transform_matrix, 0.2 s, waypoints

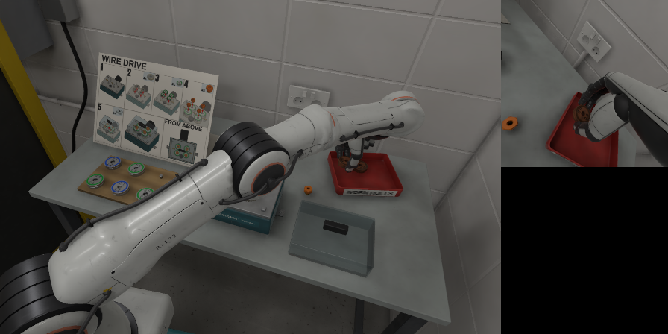R 699 -492 65, -1 0 -100, 98 21 -1, 42, tips 22 35 176, 34 97 178, 9 98 178, -14 60 79, -31 59 72. Base. Camera -69 -294 699, 72 10 -68, 18 -98 4
matrix: -0.210 0.978 -0.008 0.699 0.978 0.210 -0.002 -0.492 0.000 -0.008 -1.000 0.065; gripper: 0.042; thumb: 0.022 0.035 0.176; index: 0.034 0.097 0.178; middle: 0.009 0.098 0.178; ring: -0.014 0.060 0.079; little: -0.031 0.059 0.072
base: 0.000 0.000 0.000

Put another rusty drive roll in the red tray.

matrix: -0.210 0.978 -0.008 0.698 0.978 0.210 -0.002 -0.492 -0.001 -0.009 -1.000 0.062; gripper: 0.027; thumb: 0.023 0.054 0.172; index: 0.033 0.088 0.176; middle: 0.009 0.089 0.175; ring: -0.015 0.061 0.079; little: -0.030 0.059 0.072
